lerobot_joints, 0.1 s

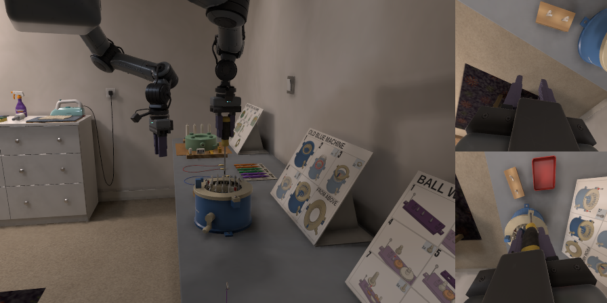R joints 74 -4 -99 60 -76 -9 74, 487 53 271, -1 0 -100, 98 -17 -1, 30. L joints 35 47 -72 110 -77 -41 142, 311 214 191, 0 -1 -100, 0 -100 1, 36. Torso joints 744. Base. Camera -47 -936 473, 47 85 -23, 88 -48 1
{"right_j1.pos": 74.4, "right_j2.pos": -4.0, "right_j3.pos": -98.8, "right_j4.pos": 60.0, "right_j5.pos": -75.5, "right_j6.pos": -9.3, "right_j7.pos": 73.9, "right_grip.pos": 32, "left_j1.pos": 35.4, "left_j2.pos": 47.4, "left_j3.pos": -71.6, "left_j4.pos": 110.4, "left_j5.pos": -76.6, "left_j6.pos": -40.6, "left_j7.pos": 141.8, "left_grip.pos": 38, "t1.pos": 743.6, "forward.pos": 0.0, "left.pos": 0.0, "turn_left.pos": 0.0}

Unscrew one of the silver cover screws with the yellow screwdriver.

{"right_j1.pos": 74.7, "right_j2.pos": -3.7, "right_j3.pos": -99.1, "right_j4.pos": 60.9, "right_j5.pos": -75.3, "right_j6.pos": -9.1, "right_j7.pos": 101.5, "right_grip.pos": 0, "left_j1.pos": 35.5, "left_j2.pos": 47.4, "left_j3.pos": -71.6, "left_j4.pos": 110.3, "left_j5.pos": -76.6, "left_j6.pos": -40.6, "left_j7.pos": 141.8, "left_grip.pos": 38, "t1.pos": 743.6, "forward.pos": 0.1, "left.pos": 0.1, "turn_left.pos": 0.0}
